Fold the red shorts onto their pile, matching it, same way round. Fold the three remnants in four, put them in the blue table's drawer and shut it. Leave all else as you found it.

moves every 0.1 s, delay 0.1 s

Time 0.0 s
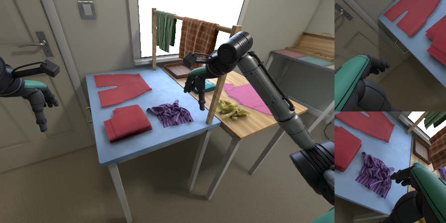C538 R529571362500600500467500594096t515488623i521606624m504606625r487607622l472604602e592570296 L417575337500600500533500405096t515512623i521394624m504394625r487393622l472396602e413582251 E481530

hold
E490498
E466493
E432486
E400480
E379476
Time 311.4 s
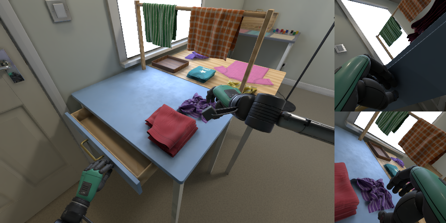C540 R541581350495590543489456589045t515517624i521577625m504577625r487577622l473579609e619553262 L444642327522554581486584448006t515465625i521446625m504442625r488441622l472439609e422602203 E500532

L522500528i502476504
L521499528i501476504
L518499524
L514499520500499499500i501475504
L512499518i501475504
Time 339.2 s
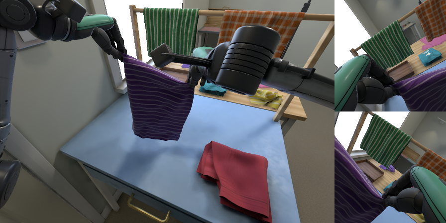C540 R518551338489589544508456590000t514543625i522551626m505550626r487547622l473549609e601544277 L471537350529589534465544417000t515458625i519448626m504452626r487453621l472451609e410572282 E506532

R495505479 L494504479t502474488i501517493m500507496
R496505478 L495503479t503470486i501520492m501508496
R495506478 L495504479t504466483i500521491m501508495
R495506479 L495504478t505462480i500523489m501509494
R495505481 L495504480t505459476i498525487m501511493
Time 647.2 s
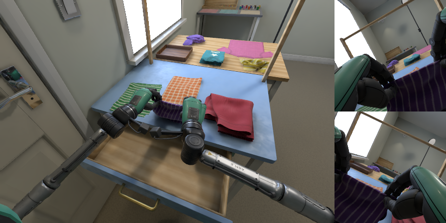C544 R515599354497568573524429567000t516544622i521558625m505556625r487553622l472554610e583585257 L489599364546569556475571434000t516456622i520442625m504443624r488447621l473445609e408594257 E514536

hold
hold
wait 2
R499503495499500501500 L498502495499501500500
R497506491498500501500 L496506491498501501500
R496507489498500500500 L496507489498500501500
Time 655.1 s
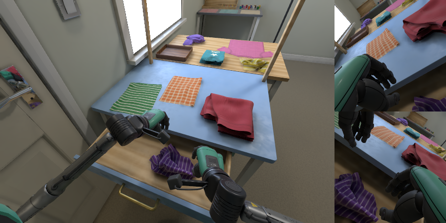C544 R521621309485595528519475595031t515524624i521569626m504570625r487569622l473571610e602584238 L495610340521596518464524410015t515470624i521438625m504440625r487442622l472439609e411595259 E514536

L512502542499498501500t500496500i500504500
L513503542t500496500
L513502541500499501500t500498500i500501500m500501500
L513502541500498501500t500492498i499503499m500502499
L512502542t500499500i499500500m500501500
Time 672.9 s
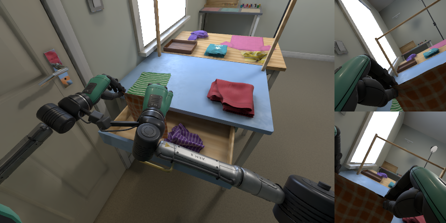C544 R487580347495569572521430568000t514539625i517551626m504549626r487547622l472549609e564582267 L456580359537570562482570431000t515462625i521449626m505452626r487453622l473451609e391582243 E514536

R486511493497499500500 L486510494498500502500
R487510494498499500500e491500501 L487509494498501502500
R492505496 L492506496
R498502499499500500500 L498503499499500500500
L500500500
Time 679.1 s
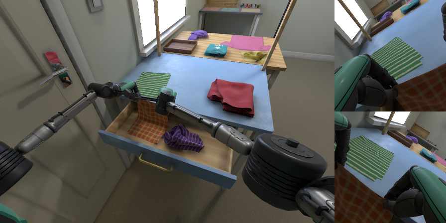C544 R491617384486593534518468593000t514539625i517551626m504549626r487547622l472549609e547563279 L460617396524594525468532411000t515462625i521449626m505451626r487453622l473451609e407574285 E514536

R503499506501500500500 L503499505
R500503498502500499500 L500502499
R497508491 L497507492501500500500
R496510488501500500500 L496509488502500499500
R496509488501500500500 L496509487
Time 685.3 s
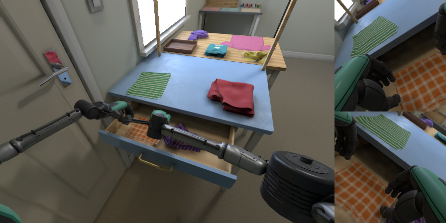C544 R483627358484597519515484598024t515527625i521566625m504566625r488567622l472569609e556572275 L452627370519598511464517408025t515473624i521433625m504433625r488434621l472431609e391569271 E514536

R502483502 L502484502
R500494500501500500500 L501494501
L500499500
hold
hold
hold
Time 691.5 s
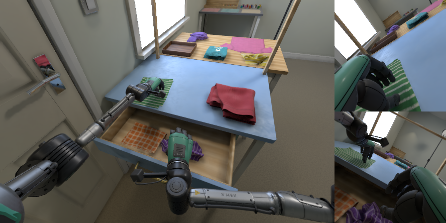C544 R502615328492578562520441578024t515527625i521566625m504566625r488567622l472569609e584579263 L490620410524587542475548416024t515472624i521433625m504433625r488434621l472431609e434581294 E514536

L507500490t500502501
L507500490
L507500491
L507500491
L507501491
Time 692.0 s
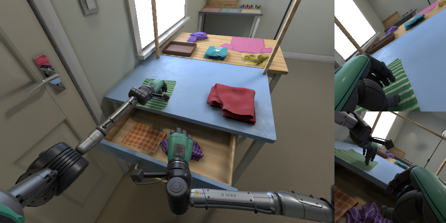C544 R502615328492578562520441578024t515527625i521566625m504566625r488567622l472569609e584579263 L493619405524587542475548416024t515472625i521433625m504433625r488434621l472431609e434585291 E514536

L507501491t500503500
L507501491
L506500492
L503500495
Lt501503501
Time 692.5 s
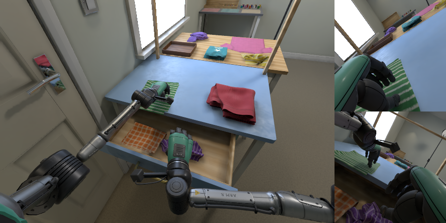C544 R502615328492578562520441578024t515527625i521566625m504566625r488567622l472569609e584579263 L497619400524587542475548416024t515473624i521433625m504433625r488434621l472431609e434588287 E514536

hold
L500501500
L500501499
L502501496
L502501494
L503501492
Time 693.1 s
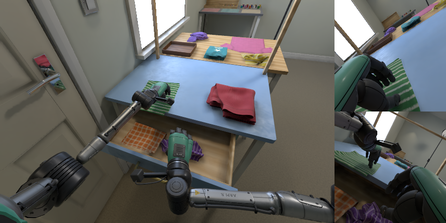C544 R502615328492578562520441578024t515527625i521566625m504566625r488567622l472569609e584579263 L498619399525587542475548416024t515472624i521433625m504433625r488434621l472431609e434589287 E514536

L503501491
L504500491
L503501492
L503501492
L503500492
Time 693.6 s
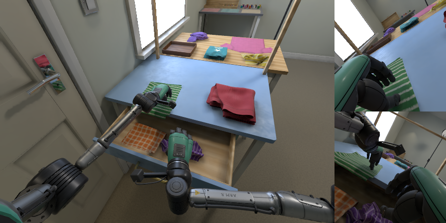C544 R502615328492578562520441578024t515527625i521566625m504566625r488567622l472569609e584579263 L499619395524587542475548416024t515472624i521433625m504433625r488434621l472431609e433591284 E514536

L502495495t500504500
L501489498
L501484500t500501500
L500485500t500498500
L500491500
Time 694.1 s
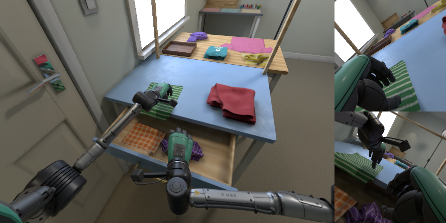C544 R502615328492578562520441578024t515527625i521566625m504566625r488567622l472569609e584579263 L500615392525587542475548416027t515475625i521433625m504433625r488434621l472431609e433592283 E514536

L500497500t500498500
hold
hold
R499500503501500500500t500495500i500505500m500505500r500505500l500505500 L486498493502500499500t500505500i500494500m500494500r500494500l500494500
R497500506t500489500i500511500m500511500r500511500l500511500 L472497486504501498500t500511500i500489500m500489500r500488500l501489500
R496499507502500500500t500484500i500516500m500516500r500515500l501514500 L466496482504502497500t500516500i500484500m500484500r500487500l500484500e462500480
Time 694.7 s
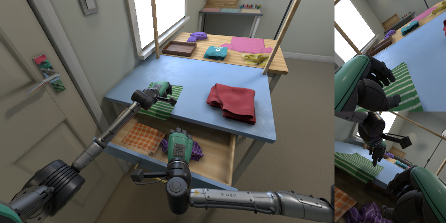C544 R502615329492578562521440577025t515527625i521567626m504567625r488568622l472570609e583579263 L497613391525587543475549416026t515474625i521432625m504433625r488433621l472430609e430592281 E514536

R496499507502501500500r500512500 L467496483504502497500r500488500e463497480
R497499507 L468497484504501497500l500493500e466496479
R498500508501500500500l500504500 L468497484504501497500
R497500508502500500500 L467496483504501497500
R496500509502501499500t500499500 L468497484504501497500
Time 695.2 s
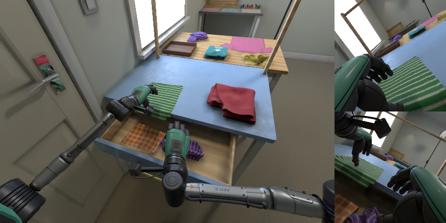C544 R500615333492576564521438576057t515511625i521583626m504583626r488583622l473584609e581579264 L480611382531582549476557421058t515489625i521417625m504417625r488417622l472414609e411590270 E514536

R490503517503501499500 L471504487505501497500
R484506528504501500500 L475511491505500497500
R481507533504501500500e471499511 L476515493505499497500
R481507533504500499500e468497511 L476515494506499498500
R481507533505500499500e467498508 L476514493506499498500
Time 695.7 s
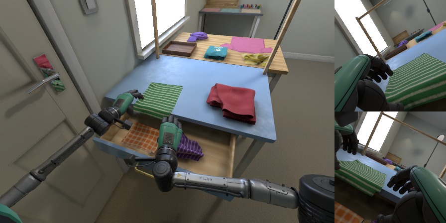C544 R494617345494572569522434572058t515510625i521583626m504583625r488583622l473586609e570579268 L464614376535575556479565427058t515489625i521417625m504417625r488416622l472414609e401589258 E514536

R483507531505501500500e466503502 L478514493506499497500
R490509521504501500500e475507497 L486515495505499498500
R498510511504500500500e486508495 L494514498504499499500
R503511507504500500500e491507494 L499514498503500499500
R503510506503501500500e491506494 L500513498502500499500
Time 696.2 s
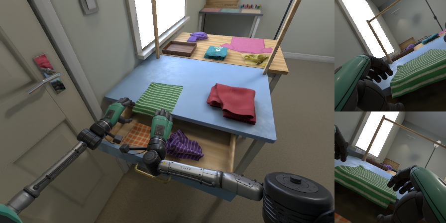C544 R488622358496567574522428566058t515510625i521583625m504583625r488583622l473586609e556581269 L455621373537567564483573434058t515490625i521417625m504417625r488416622l472414609e403592250 E514536

R502506504 L500508498
L500503499
hold
hold
hold
hold
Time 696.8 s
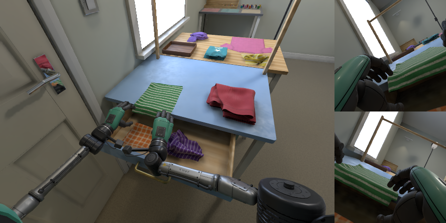C544 R488625360497565576522426564058t515510625i521583626m504583625r488583622l473586609e554583267 L455625373538566565484574435058t515490625i521417625m504417625r488416622l472414609e404593250 E514536

R500501503t500495500i500506500m500506500r500506500l500502500 L500501503t500505500i500495500m500495500r500495500l500496499
R500502506t500490500i500510500m500510500r500510500l500506499e495503498 L500502506t500510500i500490500m500490500r500490500l500492498
R500502508e494504496 L500502508
R501503508l500505498e495503497 L500502508r500494500
R501503507i500502500l500503499e495501499 L500502508l500498499
R501503507e494499500 L500503508
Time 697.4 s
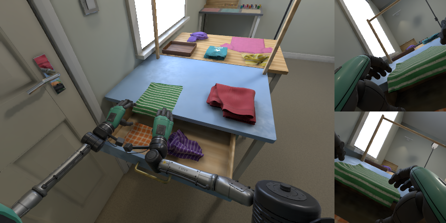C544 R489626363497565576522426564077t515501625i521592626m504593626r487593622l473592608e551584266 L455626376538566565484574435077t515499625i521407625m504407625r488407622l472406607e405593253 E514536

R501502507 L500502508
R502502508 L501502508501500500500
R503502511 L503502510l500501501
R504500513 L505500513l500500501
R506499514 L506500514
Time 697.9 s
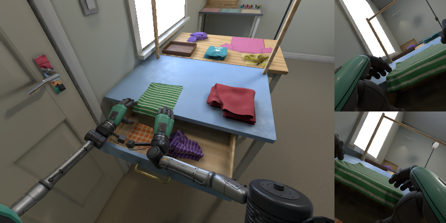C544 R489628368497565576522426564078t515500625i521593626m504593625r487593622l472594607e548583267 L456628381538565566484575435078t515500625i521407625m504407625r488406622l472405607e407593258 E514536

R506499515 L506500515
R506499515 L506499515
R506499515 L505499514
R505500514 L505499514
R505500513 L505499513
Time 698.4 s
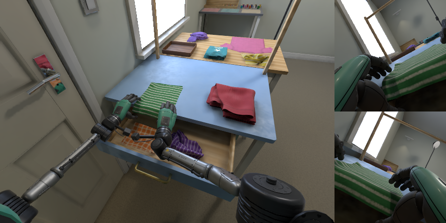C544 R493628376497565576522426564078t515500625i521593626m504593625r487593622l472594607e543580269 L459628389538565566484575435078t515500625i521407625m504407625r488406622l472407608e411592266 E514536

R503499508 L503499508
hold
hold
hold
L500500500
Rt500502500i500498500m500497500r500498500l500498501 Lt500498500i500503500m500503500r500503500l500503501
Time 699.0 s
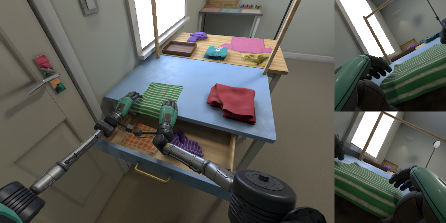C544 R494628380497565576522426564078t515500625i521593626m504593625r487593622l472594607e540578269 L461628393538565566484575435078t515500625i521407625m504407625r488406622l472407608e413592270 E514536

R500498499t500508500i500493500m500492500r500493500l500492502 L500498499t500493500i500509500m500509500r500508500l500509501
R500497498t500511500i500489500m500488500r500489500l500489502 L500496498t500489500i500512500m500512500r500512500l500513501
R500496498t500511500i500489500m500488500r500489500l500489501 L499496498t500489500i500512500m500512500r500512500l500511500
R499495498t500510500i500489500m500488500r500489500l500489500 L499495498t500490500i500512500m500512500r500512500l500510500
R499495497t500510500i500488500m500488500r500488500l500489500 L499495497t500490500i500512500m500512500r500512500l500505500
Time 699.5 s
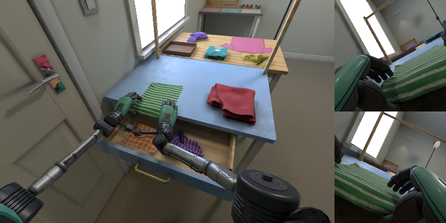C544 R494626379497565576522427564055t515511625i521582626m504580626r488582622l472582609e542578269 L460626392538565566484575435054t515489625i521420625m504420625r488419622l473421609e412592269 E514536

R499496496t500510500i500489500m500494500r500490500l500496500 L499496496t500490500i500505500m500505500r500505500l500505500
R498497495t500509500i500494500m500495500l500496500 L498497495t500491500i500505500m500505500r500505500l500504500
R498497495t500503500i500496500l500497500 L498496495t500497500i500503500m500502500r500507500l500507500
R498496495t500503500l500497500 L498496495t500490498i500509499m500506499r500509500l500507500
R498496494t500504499i500495499m500498499r500494500l500493500 L498497494t501483495i500513497m500508498r500508500l500507500
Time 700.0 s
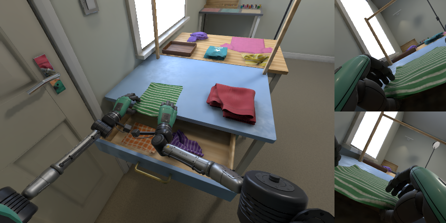C544 R493625377497565576522426564033t515522625i521570626m504570626r488570622l472573609e545579269 L459624390538565566484575435033t515477625i521430625m504430625r488431622l472430609e410591267 E514536

R499496495t500502500i500500499m500499500r500499500l500499500 L498496495r500506500l500505500
R499497496i500501500l500501500 L499496496t500493498i500506499r500505500l500505500
R498497497 L499496497t500503502i500500501m500502501r500504500l500504500
R498497497 L499497497t499507502i500498501
R499496498 L499497498t499506502i500498501m500501501r500503500l500503500
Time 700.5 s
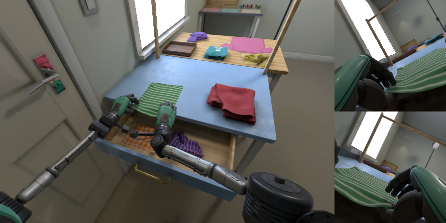C544 R492623375497565576522426564030t515524625i521569625m504569626r488569622l472572609e548580269 L459622388538565566484575435010t516465622i521441624m504437624r488440622l472438609e408591264 E514536

R500497499 L500497499i500500501m500502500r500503500l500503500
R500497499 L500497499t500503501i500500501m500501500
L500498500t500507502i500491501m500493501r500493499l500489500
R501498500 Lm500492501
Re501497503 Lt500505501
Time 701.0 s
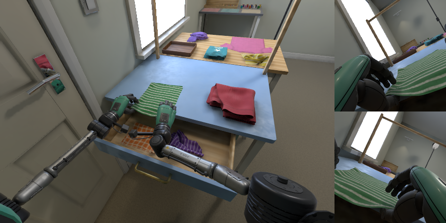C544 R492621374497565576522426564030t515524625i521570625m504569626r488569622l472572609e549580269 L458621387538565566484575435022t515473624i521436625m504435625r488440621l472436610e408591264 E514536

L500499500r500492501l500495500
hold
hold
R501500502t500502500i500498500m500498500r500498500l500499500 L501500501t500497500i500501500m500502500r500502500l500501500
R501500503t500506500i500495500m500494500r500494500l500495500 L502500503t500493500i500505500m500506500r500506500l501505500
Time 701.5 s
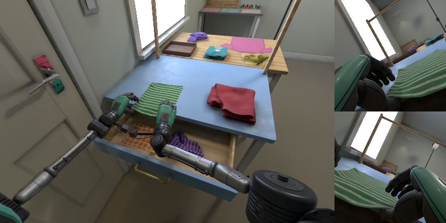C544 R492621374497565576522426564030t515524625i521569625m504569626r488569622l472572609e549580270 L458621387538565566484575435030t515476625i521431625m504431626r488430622l472428610e407591264 E514536

R501500503i500495500
R501499502t500505500i500494500m500494500r500494500l500495500 L501499501t500494500i500505500m500506500r500506500l500506500
Rt500505500i500494500m500494500r500494499l500494500 Lt500495500i500505500m500506500r500506500l500506500
R500499499t500505500i500494500m500494500r500494500l500494500 L500498500t500495500i500505500m500506500r500506500l500506500
R500499499t500505500i500494500m500494500r500494500l501494500 Lt500495500i500506500m500506500r500506500l500506500
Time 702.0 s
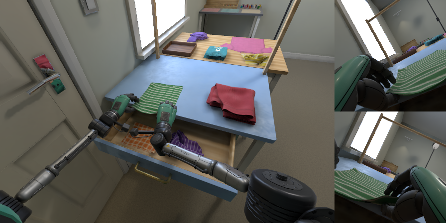C544 R492621376497565576522426564014t515532625i521561626m504560626r488561622l472564610e548579270 L459621388538565566484575435013t515467625i521438626m504439626r488439622l472436610e408591265 E514536

R500499499t500505500i500494500m500494500r500495500l501494500 L500499499t500495500i500506500m500506500r500506500l500506500
Rt500505500i500494500m500494500r500494500l500494500 Lt500495500i500506500m500506500r500506500l500506499
Rt500505500i500494500m500494500r500494500l500494500 L500499500t500495500i500506500m500506500r500506499l500506499
Rt500506499i500494499m500494499r500494500l500494500 Lt500495500i500506500m500506500r500506499l500506500
Rt499506500i500493499m500494500r500494500l500494500 Lt500494499i500506499m500506499r500506500
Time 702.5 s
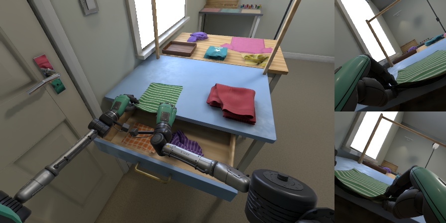C544 R492621375497565576522426564000t515539625i521553626m504552626r487552622l472555610e549579270 L459621388538565566484575435000t515461625i521446626m504448626r488448622l472445609e408591265 E514536

Rt500507499l500495500 Lt500493499i500507498l500505500
Rt500506498i500496499m500498499 Lt500494499i500504499m500503499
Rt501515495i499492497m501495497 Lt500488496i499508498m501504498
Rt502522491i498488495m501493496 Lt501480492i498512495m501506497
Rt502524490i498486494 Lt502475489i498515494m501507496
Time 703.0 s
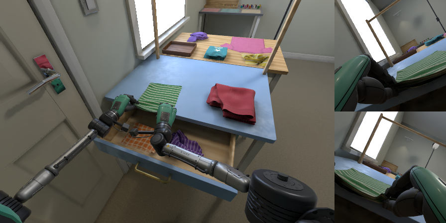C544 R492621375497565576522426564000t515539625i521551626m504549626r487547622l472549610e549579270 L459621388538565566484575435000t516461626i521447626m504451626r488453622l472451609e408591265 E514536

Rm500492496
Lt502476490
hold
hold
R499495498m502493496 L499495497
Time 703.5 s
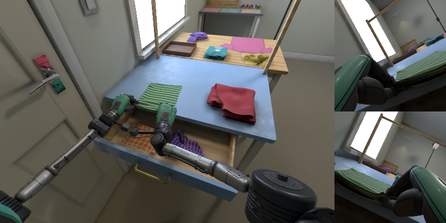C544 R492621375497565576522426564000t515541625i520551626m503549626r487547622l472549610e549579270 L459621388538565566484575435000t516460625i521447626m504451626r488453622l472451609e408591265 E514536

R499490495 L498491495
R498488494 L498489494
R498488494 L498488494
R498486493 L498485493
R496483492 L497483492
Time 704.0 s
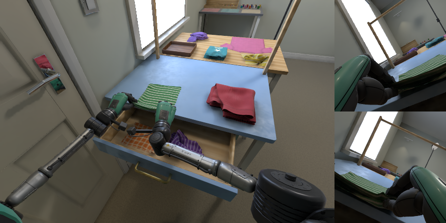C544 R492616373497565576522426564000t515541625i520551626m504549626r487547622l472549610e552580270 L458616386538565566484574435000t516460625i521447626m504451626r488453622l472451609e405590262 E514536

R496482491 L497481491
R497481491 L497482491
R497481491e509496503 L497482491
R497483492 L497482492
R498489495 L498489495
